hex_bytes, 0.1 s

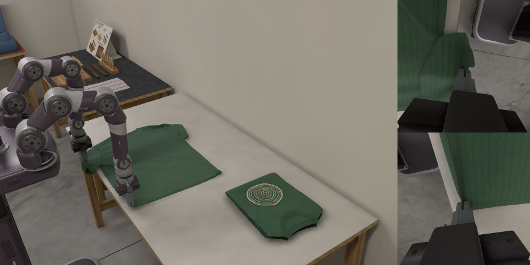R -366 1106 1340, 0 100 0, 85 0 53, 2. L -653 1101 1686, -1 100 -1, -85 -2 -53, 2. Base. Camera 1137, -3 50 87, 100 6 0

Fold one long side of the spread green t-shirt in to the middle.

80080B805800800800FFF8007F5804800800800FFF7DB800800
